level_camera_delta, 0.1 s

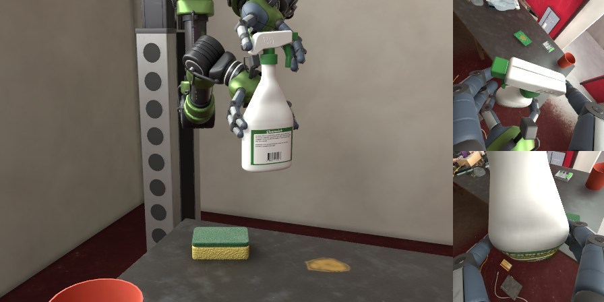R 81 176 888, 29 56 -77, -93 0 -35, 95, tips 0 -56 145, 12 56 147, -12 57 146. L 89 35 888, 13 63 -77, -87 -29 -39, 97, tips 0 57 145, 12 -56 146, -12 -57 146. Camera 364, 0 25 97, 100 0 0

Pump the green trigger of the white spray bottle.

R500498501500500500485t500527499i500477500m500476500 L500500500t500499500i500500500m500501500
